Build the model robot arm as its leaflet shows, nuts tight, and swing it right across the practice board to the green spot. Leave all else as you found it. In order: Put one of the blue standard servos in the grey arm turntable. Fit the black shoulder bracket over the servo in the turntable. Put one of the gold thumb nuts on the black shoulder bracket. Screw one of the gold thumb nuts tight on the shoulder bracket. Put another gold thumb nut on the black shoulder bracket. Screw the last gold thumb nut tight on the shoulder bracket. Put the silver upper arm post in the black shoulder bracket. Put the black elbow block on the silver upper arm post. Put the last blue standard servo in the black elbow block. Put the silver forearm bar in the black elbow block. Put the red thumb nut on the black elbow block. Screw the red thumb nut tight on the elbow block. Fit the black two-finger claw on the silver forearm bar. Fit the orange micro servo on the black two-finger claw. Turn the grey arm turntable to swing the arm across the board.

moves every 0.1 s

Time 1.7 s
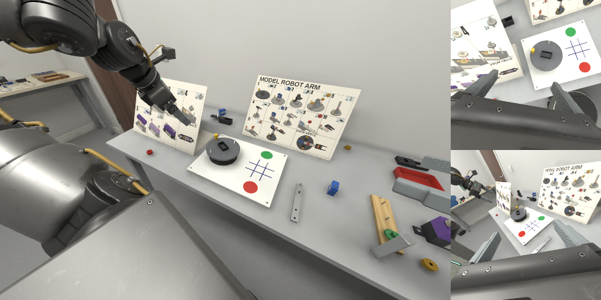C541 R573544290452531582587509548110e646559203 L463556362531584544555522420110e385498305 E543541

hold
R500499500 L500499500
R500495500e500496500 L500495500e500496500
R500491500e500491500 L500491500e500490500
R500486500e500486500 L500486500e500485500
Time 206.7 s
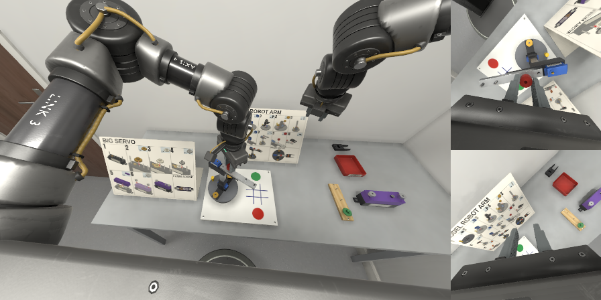C550 R578582358529587541582500443032e600493297 L504616327497600503449496586024e451520330 E505550

L500503499
L500504499
L499505500
L499504500
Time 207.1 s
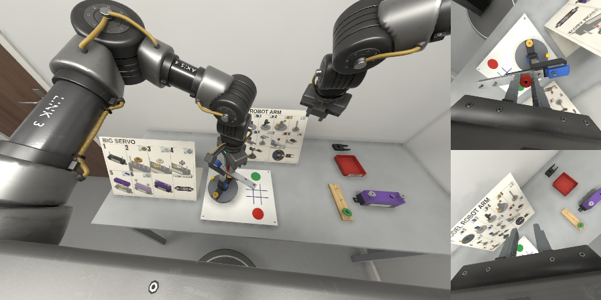C550 R578582358529587541582500443032e600493297 L504617327497600503449496586024e451521330 E505550

L500503500
L500501500
hold
hold
hold
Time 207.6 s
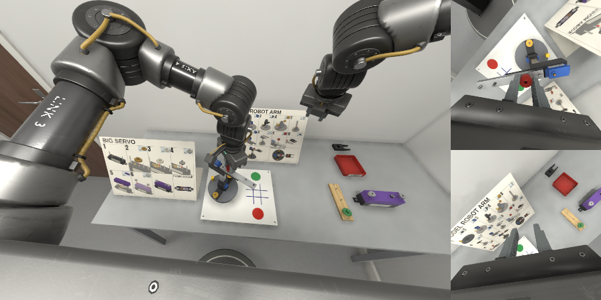C550 R578582358529587541582500443032e600493297 L504618327497600503449496586024e451522330 E505550

L500501500499524501500
L500501500498548501500e503492497
L500501500498559501500
L500501500498560501500
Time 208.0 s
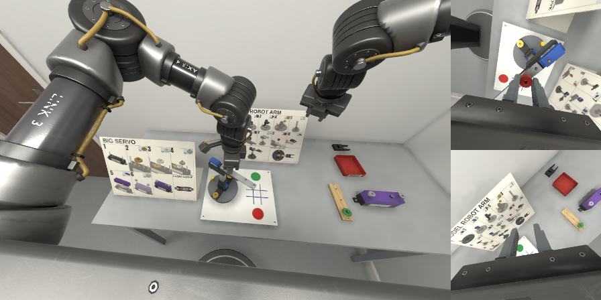C550 R578582358529587541582500443032e600493298 L504618327497600503512498599024e452519329 E505550

L499501500498559502500e505490495
L499501500498560502500
L500501500498560502500
L500501500498560502500e505490495
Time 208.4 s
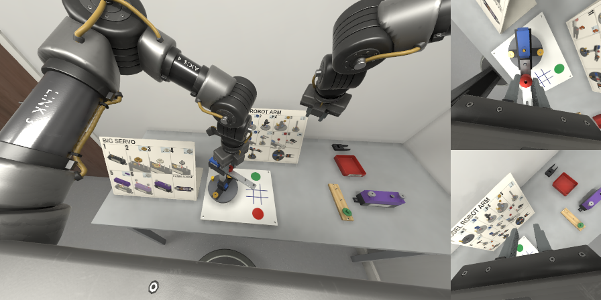C550 R578582358529587541582500443032e600493298 L504618327496600503578501563024e454515327 E505550

L500501500498560501500
L500501500498559501500
L500501500498559502500e506490494
L500501500498560502500
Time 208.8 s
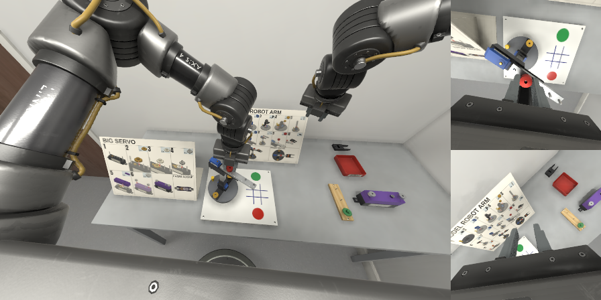C550 R578582358529587541582500443032e600493297 L504618327496600503598504481024e456511325 E505550

L500501500498559502500
L500501500498560501500e506489493
L500501500498559501500
L500501500498560502500
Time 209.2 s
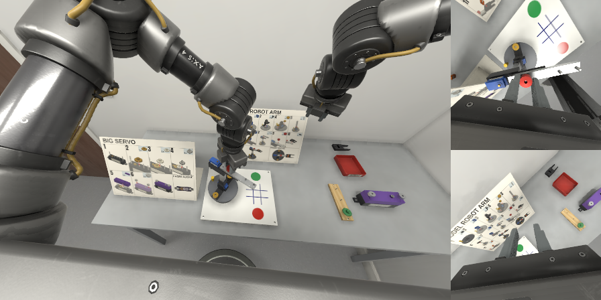C550 R578582358529587541582500443032e600493298 L504618327497600503539505408024e459507322 E505550

L500501500498559502500e501499499
L500501500498559502500
L500501500497559501500
L499501500497559501500e497502502
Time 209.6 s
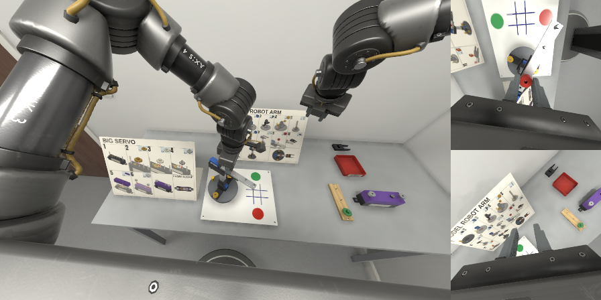C550 R578582358529587541582500443032e600493297 L504618327497600503465502406024e460505321 E505550

L500501500498560502500
L500501500498559502500e500501501
L500501500498559502500e497504503
L500501500498556501510
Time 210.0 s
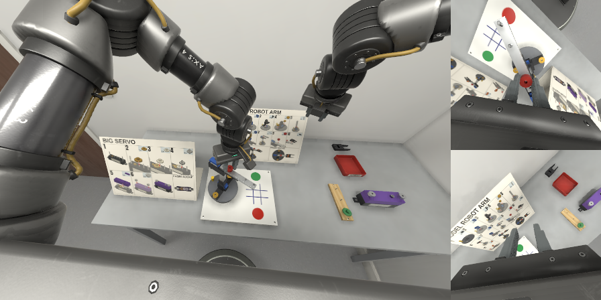C550 R578582358529587541582500443032e600493298 L504618327497600503403498477024e460506322 E505550

L499501500499536501500
L499501500499513500500
hold
L501499500500496500500
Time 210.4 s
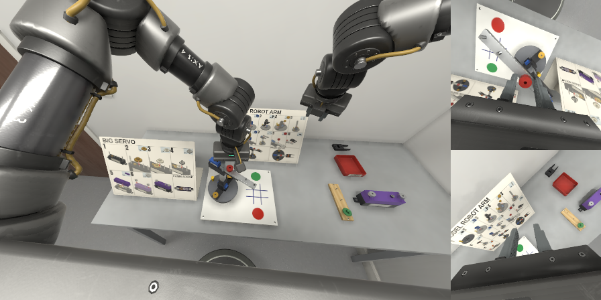C550 R578582358529587541582500443032e600493297 L504618327497600503400497498034e459506321 E505550

L501499500501476500500
L500500500502454499500
L499500500502442498500
L499500500502440498500e494508506
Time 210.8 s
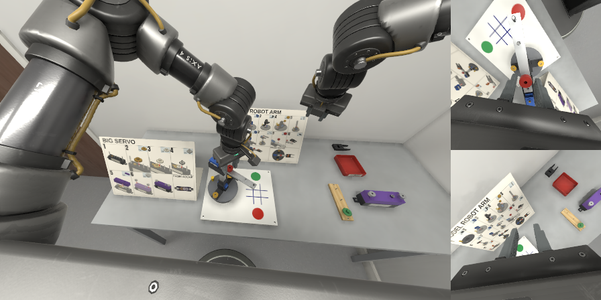C550 R578582358529587541582500443032e600493297 L504618327497600503423499436034e458509323 E505550

L500500500502440498500
L500500500502440498500
L500500500502440498500
L500500500502440499500e498508504
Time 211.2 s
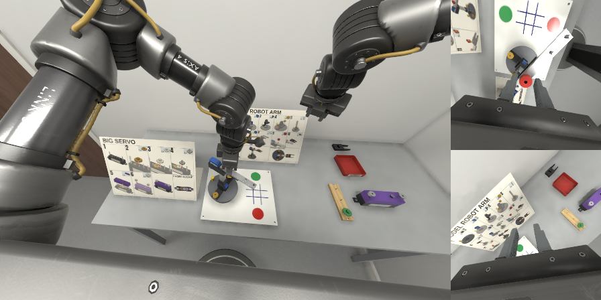C550 R578582358529587541582500443032e600493297 L504618327497600503500503400034e455513326 E505550

L500500500502441499500
L500500499502441499500
L500500500502441498500
L500500500502441498500e496508504
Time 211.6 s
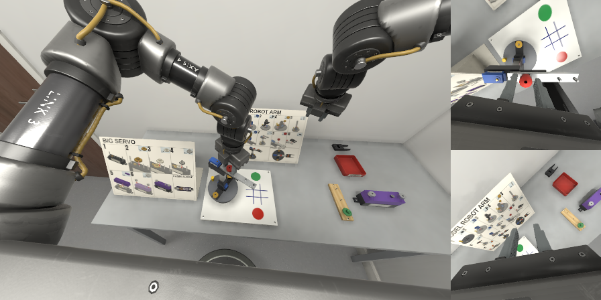C550 R578582358529587541582500443032e600493297 L504618327497600503568504427034e453517328 E505550

L499500500502440498500
L500500500502440499500
L500500499502441499500
L500500500502440499500e498508503
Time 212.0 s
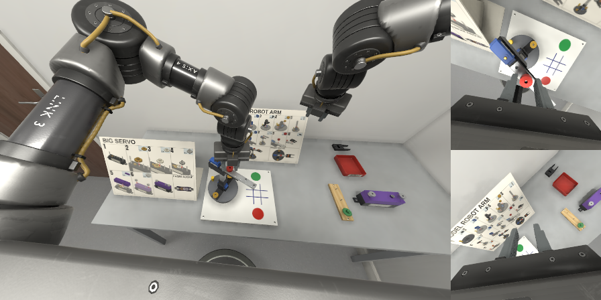C550 R578582358529587541582500443032e600493297 L504618327496600503599503516034e452521330 E505550

L500500500502440498500
L500500500502440498500
L500500499502440499500e501500500
L499500499502440499500e503496498
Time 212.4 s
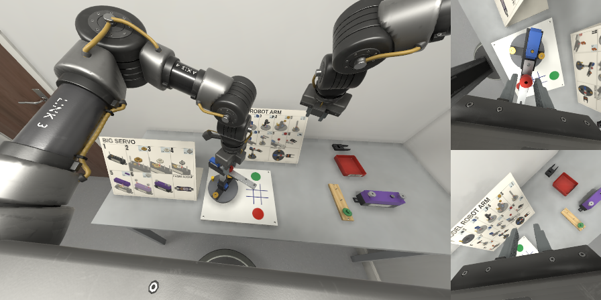C550 R578582358529587541582500443032e600493297 L504618327496600503551500586034e451523330 E505550

L500500500502440499500
L501500500502441498500e500500500
L500500500502440498500e501496499
L499500500502444498466
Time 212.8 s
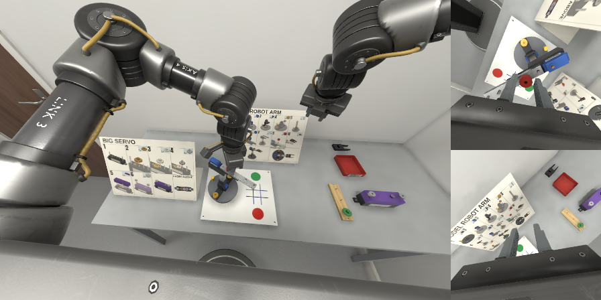C550 R578582358529587541582500443032e600493297 L504618327497600503467496594034e451523330 E505550

L500500499501464499500
L500500500500487500500
hold
hold
hold
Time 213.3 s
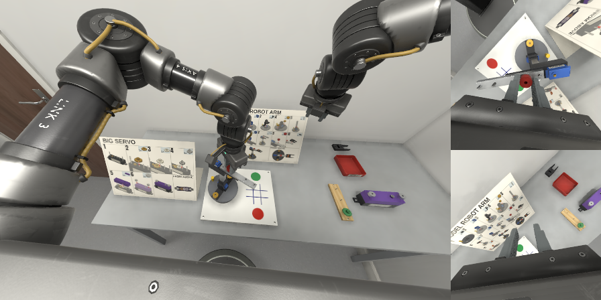C550 R578582358529587541582500443032e600493297 L504618327497600502448496585024e451524331 E505550

hold
L500500499499524500500e501494498
L500500499499548501500
L500500500498559502500
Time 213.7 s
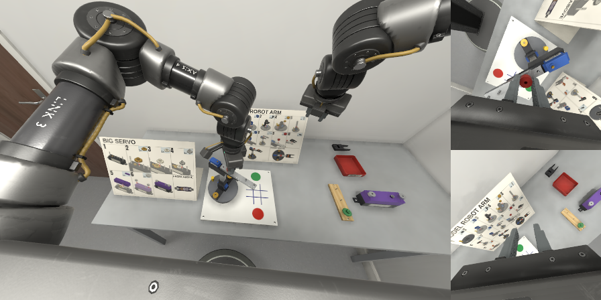C550 R578582358529587541582500443032e600493297 L504619326497600503489497599024e451522330 E505550

L500500500498560502500e503490496
L500500500498560501500
L499500500498560501500
L500500500498560501500e504489495
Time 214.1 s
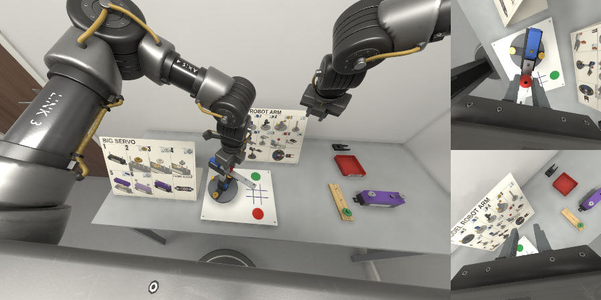C550 R578582358529587541582500443032e600493297 L504618327497600502569501572024e452518329 E505550

L500500500498560501500
L500500499498560501500
L500500500498560501500
L500500500498559502500e507489494
